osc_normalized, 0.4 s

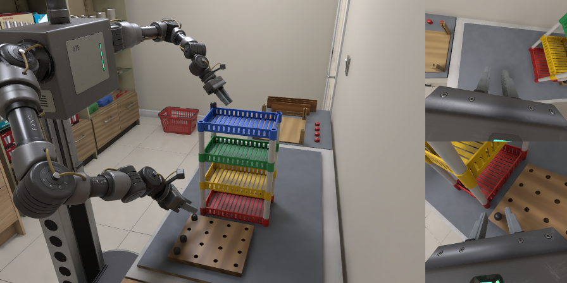R 512 -136 92, 53 47 -71, 66 -75 0, 38. L 545 381 293, 68 -19 -71, -26 -96 0, 24. Base. Camera 788 -986 781, -20 87 -45, 98 22 -1

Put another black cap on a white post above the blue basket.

[0.048, 0.047, -0.191, 0.000, 0.000, 0.000, 0.30, 0.000, 0.000, 0.000, 0.000, 0.000, 0.000, 0.56, 0.000, 0.000, 0.000]
